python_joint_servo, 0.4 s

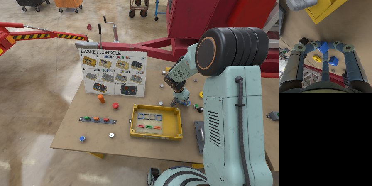R joints -9 42 106 -45 45 21, 463 -43 27, -4 -50 -87, 90 37 -25, 24, tips 0 -22 147, 14 8 145, -20 12 147. Torso joints 310. Base. Camera 41 217 701, 57 5 -82, 10 -100 0
arm.servo_j([-0.165, 0.731, 1.846, -0.783, 0.779, 0.367])
arm.gripper.move(0.024)
arm.move_thumb(0.000, -0.022, 0.147)
arm.move_index(0.014, 0.008, 0.145)
arm.move_middle(-0.020, 0.012, 0.147)
torso.move(0.310)
base.move(0.000, 0.000, 0.000)

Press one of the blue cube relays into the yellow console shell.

arm.gripper.move(0.035)
arm.move_thumb(0.000, -0.026, 0.146)
arm.move_index(0.020, 0.011, 0.145)
arm.move_middle(-0.023, 0.014, 0.147)
